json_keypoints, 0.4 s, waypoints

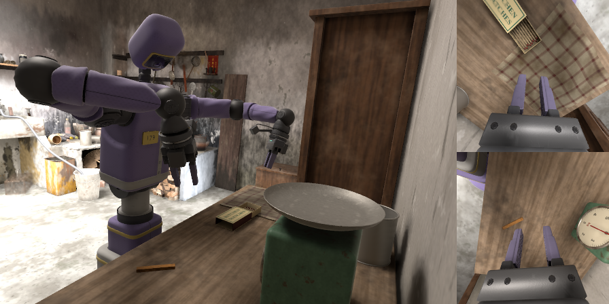R 339 -155 205, 4 29 -96, 89 43 17, 30. L 375 269 168, -16 -29 -94, -64 76 -13, 20. Camera 711 -637 396, -48 86 -20, 87 49 6
{"right": {"points": [333.2, -189.8, 319.2, 316.4, -165.6, 200.2, 360.7, -144.2, 208.8]}, "left": {"points": [393.5, 304.1, 281.5, 361.8, 284.2, 165.7, 387.3, 253.8, 170.8]}}

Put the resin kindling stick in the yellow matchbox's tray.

{"right": {"points": [312.1, -218.3, 262.1, 306.0, -174.2, 147.9, 355.4, -175.7, 155.6]}, "left": {"points": [387.8, 339.8, 244.8, 351.7, 298.2, 136.3, 385.5, 277.2, 140.5]}}
